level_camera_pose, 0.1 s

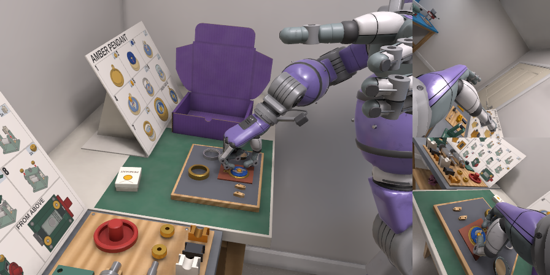R 103 510 780, -5 100 -2, -94 -5 -33, 12, tips 18 28 106, 18 66 108, 7 44 74, -10 40 66. L 107 82 309, -94 2 -35, -35 3 94, 96, tips 15 12 123, 21 -106 124, 4 -106 125, -13 -107 122. Base. Camera 540, 2 48 88, 100 -5 0
R526628445495600498406495467012t500500500i500500500m500500500r500500500 L527520327406502465465503594096t500500500i500500500m500500500r500500500 B500500500

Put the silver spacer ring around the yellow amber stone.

R526627445495600498406495467028t498489501i498511500
